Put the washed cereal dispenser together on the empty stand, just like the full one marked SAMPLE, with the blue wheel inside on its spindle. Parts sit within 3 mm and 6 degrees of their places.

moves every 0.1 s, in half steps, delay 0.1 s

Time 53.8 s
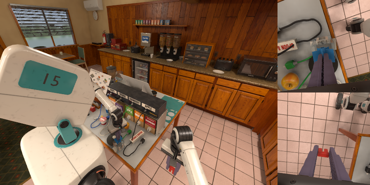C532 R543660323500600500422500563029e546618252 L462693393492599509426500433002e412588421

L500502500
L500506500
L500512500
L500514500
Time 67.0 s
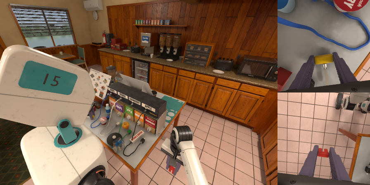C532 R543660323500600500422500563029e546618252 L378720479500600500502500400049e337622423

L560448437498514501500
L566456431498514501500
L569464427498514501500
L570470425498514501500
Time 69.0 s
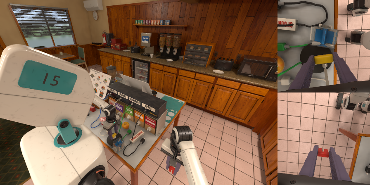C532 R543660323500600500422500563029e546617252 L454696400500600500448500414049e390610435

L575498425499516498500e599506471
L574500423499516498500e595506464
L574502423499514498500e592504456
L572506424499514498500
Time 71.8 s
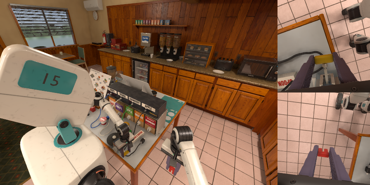C532 R543660323500600500422500563029e546617252 L478712376501600501426501432049e424620423

L478500525502500504500
L480500524
L484502520504500505500
L487502516507500506500
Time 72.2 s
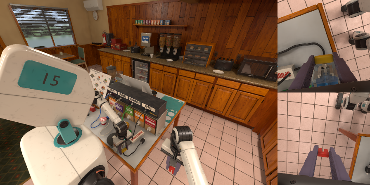C532 R543660323500600500422500563029e546617252 L473713381499600501426500433049e419619426

hold
L497500503
hold
hold
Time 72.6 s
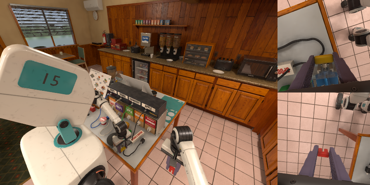C532 R543660323500600500422500563029e546617252 L471713383497600504426501433049e420618426

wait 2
L498500501
hold
L500500500
hold
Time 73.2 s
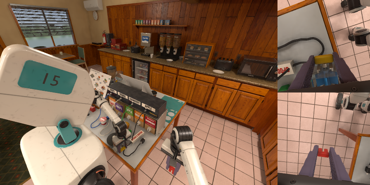C532 R543660323500600500422500563029e546617252 L471713384497600504426501433049e419618426

hold
hold
L501500497
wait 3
L501500502500500500517
hold
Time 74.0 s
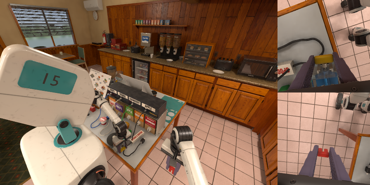C532 R543660323500600500422500563029e546617252 L471713383497600504426501433049e420618426

L500500500
hold
hold
hold
hold
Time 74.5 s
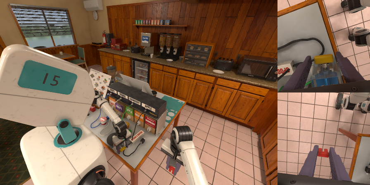C532 R543660323500600500422500563029e546617252 L471713383497600504426501433066e420619426

hold
R481506517500490500500 L500474500e499478498
R462514533500478500500 L498446501
R444520548500468500500 L494424507500504500500
R433522557500462500500e519490561 L486416513500510500500
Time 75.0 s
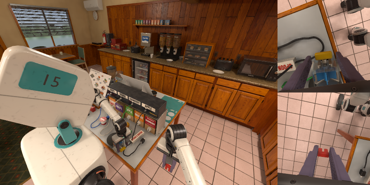C532 R538662328500600500416500554029e547618256 L471705383497600505426501433066e419614426

R425524560500458500500 L463424526498528501500
R426526562501458502500 L443440544498548501500
R424528563501458502500 L433448552498556501500
R424526563501458502500 L433448552496556502500
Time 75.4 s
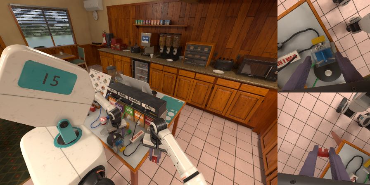C532 R522667341500600499403500525029e551617272 L461690391499600504411501454066e406605430

R426526562503458501500 L433450552496556502500
R426526562503460501500 L431450553499556503500
R424526563500460500500e488504599 L429450554499556503500
R426526562500458500500e478502601 L432450555499556503500
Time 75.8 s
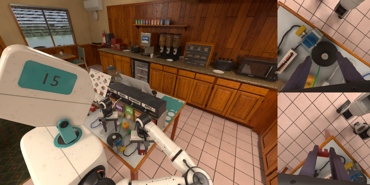C532 R505673354500600499400500494029e551618294 L447678402500600503400500495066e383603434

R427526564503458501500e471508595 L432452555497556503500
R426526562503458501500e465512591 L431450553497556503500
R426526562501458502500 L433450552498556501500
R426524562501458502500 L436454549498552501500
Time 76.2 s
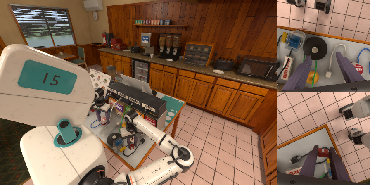C532 R489679368500600499407500462029e545620316 L432667414501600501407500537066e361604432

R426526562502460499500 L447462540499542503500
R431526558502462499500 L461472532501532502500
R449528543503472501500 L479484518501518502500
R467532529503482501500
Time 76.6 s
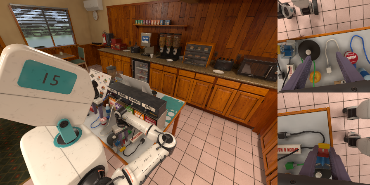C532 R474685381501600499422500437029e533623334 L421660422501600500422501562066e348607428

R480534519
R488532514
R494520507
R497506503
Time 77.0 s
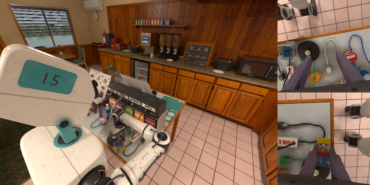C532 R470692385500600500426500433029e529626339 L421659422500600500422500563066e348607428

hold
hold
R499506503
R499514503
R498516501
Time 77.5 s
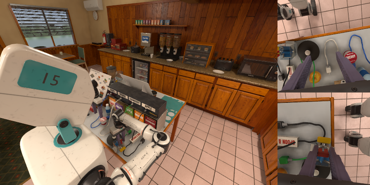C532 R469692385500600500426500433029e528627339 L421659422500600500422500563066e348607428

R500512500
R500510500
R500510500
hold
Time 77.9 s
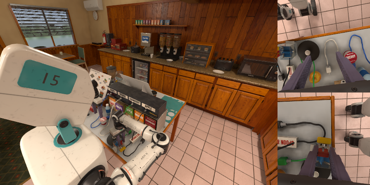C532 R469695385500600500426500433029e528628339 L421659422500600500422500563066e348607428

R500502500
hold
hold
R500512500
R500524500500498500500
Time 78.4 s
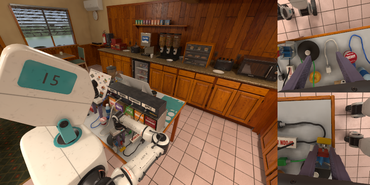C532 R469696385500600500426500433029e528629339 L421660422500600500422500563066e348607428

R500530500
R500530500
R500528500
R500524500
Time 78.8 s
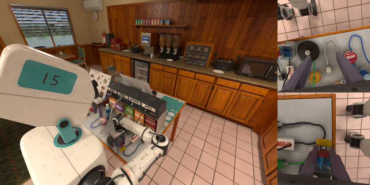C532 R469702385500600500426500433029e528632339 L421660422500600500422500563066e348607428

R500514500
hold
hold
hold
R500500500500500500517
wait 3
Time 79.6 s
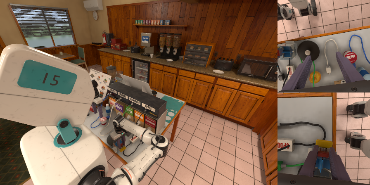C532 R469705385500600500426500432029e528633339 L421660422500600500422500563066e348607428

hold
hold
hold
hold
R502500499500500500540
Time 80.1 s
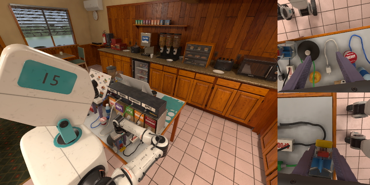C532 R469705385500600500426500432046e528633339 L421660422500600500422500563066e348607428

R502500499500500500540
R500500500500500500534
hold
hold
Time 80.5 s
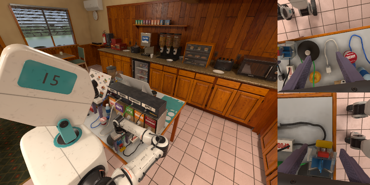C532 R469705385500600500426500432086e528633339 L421659422500600500422500563066e348607428

hold
hold
hold
R493504505
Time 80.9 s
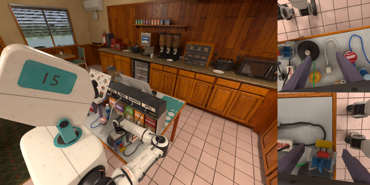C532 R469705385500600500426500432100e528633339 L421660422500600500422500563066e348607428

R485512515
R480518524
R477518527
R476518525
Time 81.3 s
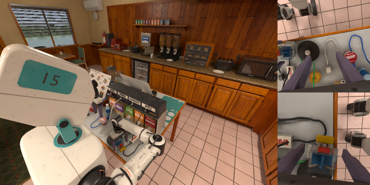C532 R466708389500600499426500432100e524635341 L421660422500600500422500563066e348607428

R478518525
R484514518
R491506508
hold
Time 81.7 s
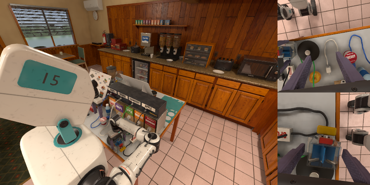C532 R462711393500600499426500432100e519636345 L421660422500600500422500563066e348607428

R500500500
R500500500500502500460
R500500500500502500460
R500500500500500500460
hold
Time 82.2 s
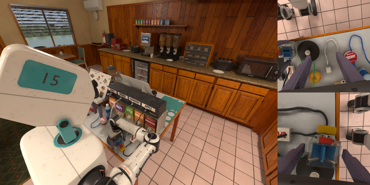C532 R461711393500600500426500433100e518637346 L421660422500600500422500563066e348607428

R500500500500500500460
R500500500500500500490
R500500500500500500490
R500500500500500500490
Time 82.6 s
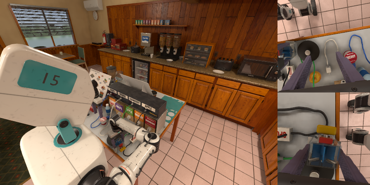C532 R461711393500600500426500433071e518637346 L421660422500600500422500563066e348607428

hold
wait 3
R500476500
R502448499
R507426495500504500500
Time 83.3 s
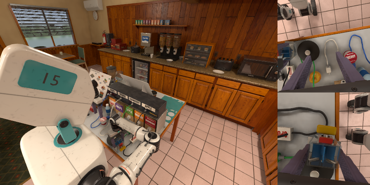C532 R461708394500600500426500433071e519636346 L421660422500600500422500563066e348607428

R516418487500512500500 L502504499
R534426468500530500500 L514524496502500499500
R553440451500548500500 L527546493505500496497
R563448443498556501500 L541566489507500495500e524506511
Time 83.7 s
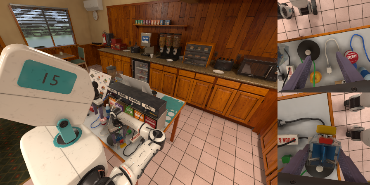C532 R467692389500600501416500446071e524627343 L423663421501600501422500563066e348607428

R563450443498556501500 L549580488508500492500e534508514
R563450443497556499500 L552586489509500492500
R565450442497556499500 L553588486511500491500
R565450442498556501500 L555590485511500489500
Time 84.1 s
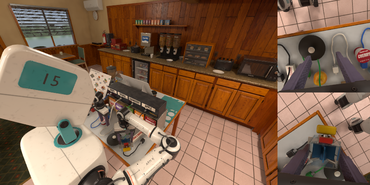C532 R481680376500600501401500486071e537623330 L434681419505600507422499563066e356610431

R565450442498556501500 L555590485509500490500
R562452441497556499500 L551588487509500492497
R563452443497556499500 L545582489509500492500
R561452444498554501500e525472420 L532570493e540532507
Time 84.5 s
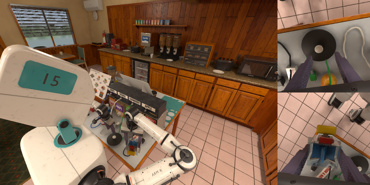C532 R494670364500600501404500527071e546618314 L445700416510598514422499563060e369617435

R558454447498552501500e519456416 L516554496e520522502
R548462456499544498500e511458428 L504530500501500497500e507512501
R534472468499532498500 L500510500
R519484483498516501500
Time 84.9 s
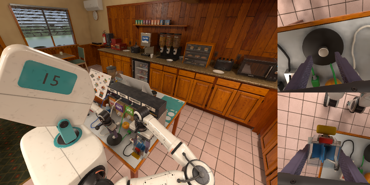C532 R506661353500600500420500559071e550610296 L448710415512598516422500563060e375622436

hold
hold
hold
L500514500
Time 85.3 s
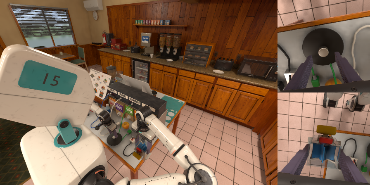C532 R507660352500600500422500563071e551609293 L448710415513598516422500563060e375622436

L501530502
L501538502500502500500
L501536502
L500532500
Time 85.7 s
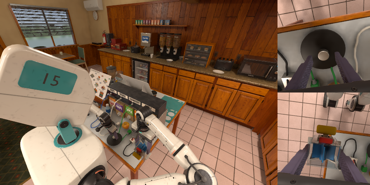C532 R508660352500600500422500563071e551609293 L448716416513598516422500563060e376625436

L500528500
L499518498
hold
hold
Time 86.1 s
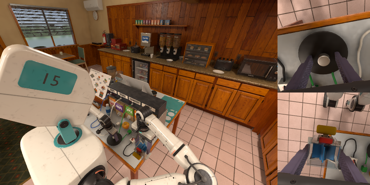C532 R507660352500600500422500563071e551609293 L448721415513598516423500563060e377628436

L500500500500500500460
L500500500500500500460
L500500500500500500460
hold
L500500500500500500460
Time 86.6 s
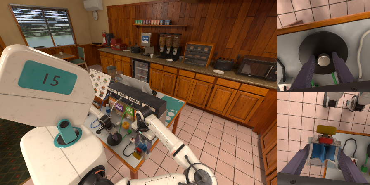C532 R507660352500600500422500563071e551609293 L448721415513598516423500563035e377628436

L500500500500500500490
L500500500500500500490
L500500500500500500490
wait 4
L500476500
L500450500
L498428501
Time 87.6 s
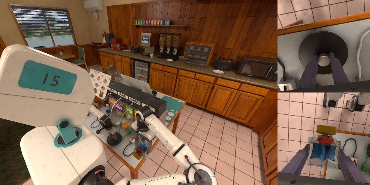C532 R507660352500600500422500563071e551609293 L448719415513598516423500563031e376627436

L494416501
L489408500
L485406500e472450495
L485406500e471448493
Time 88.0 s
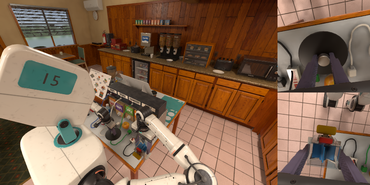C532 R507660352500600500422500563071e551609293 L447702415513598516423500563031e372619436

L485408500
L485406500
L485408500
L487410501
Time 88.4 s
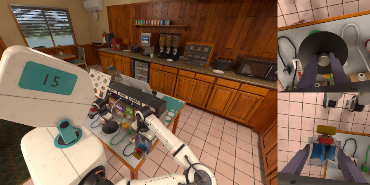C532 R507660352500600500422500563071e551610293 L443681415513598516423500563031e365609434

L487416501
L489430500
L492448501e492476492
L496472502e496482495
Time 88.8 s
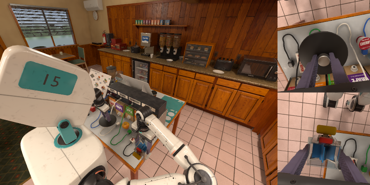C532 R507660352500600500422500563071e551610293 L441663415513598516423500563031e362603432

L498492501
hold
hold
hold
B500500497
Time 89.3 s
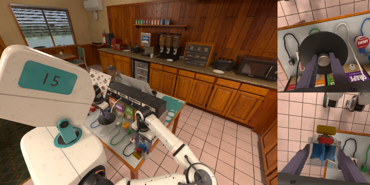C532 R507660352500600500422500563071e551609293 L440659415513598516423500563031e361601431

B500500490
B500500483
B500500476
R501498497500502500500 L502500499 B500500469
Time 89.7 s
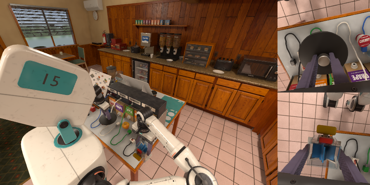C532 R509660349500600500424500565071e550609289 L443659415513598516424500565031e364601432

B500500462
B500500456
B500500451
R500500500 B500500445
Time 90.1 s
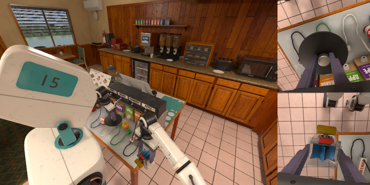C532 R512659339500600500432500574071e547609275 L454659412515598514432500573031e379601438

B500500440
L501498497 B500500435
B500500431
B500500427
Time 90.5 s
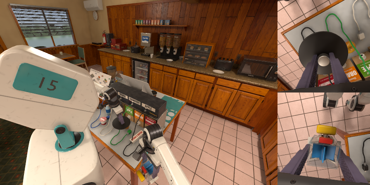C532 R516660322500600500447500585071e538609252 L472659404517598511446500584031e402601443

R499498498 B500500424
B500500421
B500500419
B500500418
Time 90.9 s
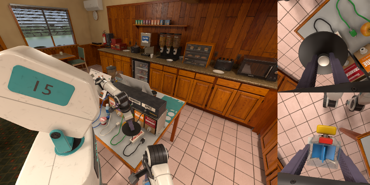C532 R516660299500600500467500595071e521609226 L492659389519598507467500594031e433600444

L500500500 B500500417
B500500416
B500500417
B500500418
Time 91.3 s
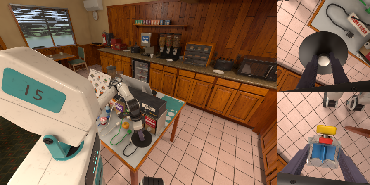C532 R510660275500600500492500600071e497609203 L509659368520598502492500600031e466601436

B500500419
B500500421
B500500424
L500498500499500498500 B500500428
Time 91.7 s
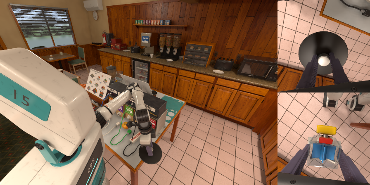C532 R498660254500600500517500599071e468609188 L520659344520598497517500599031e495601421

B500500431
B500500436
R500500500 B500500440
B500500446
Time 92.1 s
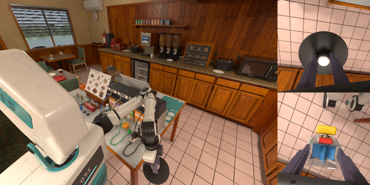C532 R484660239500600500537500593071e441609181 L525659322520598492537500593031e517601402

B500500451
L499500503 B500500457
R501498502 B500500463
B500500470
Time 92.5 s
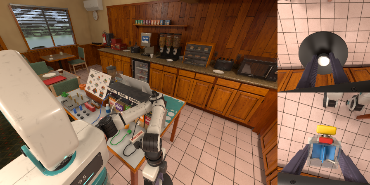C532 R472660230500600500551500586071e420610179 L526659306518598489551500586031e529601387

B500500477
B500500484
L501500502 B500500491
B501500498
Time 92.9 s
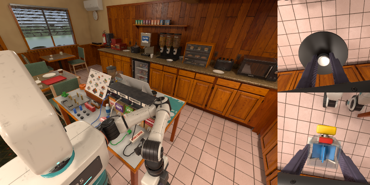C532 R466660227500600500557500582071e411609179 L525659299517598488557500582031e535601378

B505500504
R503500501 B510500510
B517500517
R502500499 B524500523
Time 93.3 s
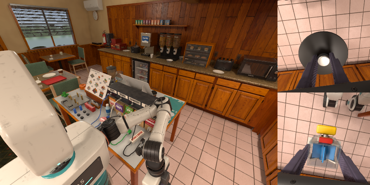C532 R469659226500600500557500582071e414609178 L527659299518598488557500582031e536601379

B530501529
R502500499500498500500 B535501534
L501500502 B540502539
B546502544
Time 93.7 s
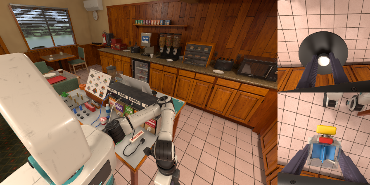C532 R487660224500600500549500587071e436609171 L538659301519598490549500587031e540601381

B551502549
R503500501 B555502554
L501500502501498502500 B558503558
L501500502 B562504561
